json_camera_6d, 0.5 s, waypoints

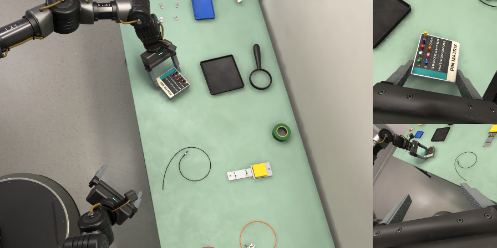R -177 159 1309, 16 -42 89, 76 63 17, 110. L -70 -173 1734, 29 73 62, -77 56 -30, 89. Camera 1566, 9 -37 -92
{"right": {"position": [-0.177, 0.159, 1.309], "rotation": [0.631, -0.653, -0.419, 0.760, 0.629, 0.166], "gripper": 0.110}, "left": {"position": [-0.070, -0.173, 1.734], "rotation": [0.567, 0.389, -0.726, -0.771, 0.562, -0.301], "gripper": 0.089}}

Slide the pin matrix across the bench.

{"right": {"position": [-0.177, 0.159, 1.309], "rotation": [0.631, -0.653, -0.419, 0.760, 0.629, 0.166], "gripper": 0.110}, "left": {"position": [-0.070, -0.169, 1.720], "rotation": [0.567, 0.390, -0.726, -0.771, 0.561, -0.301], "gripper": 0.079}}
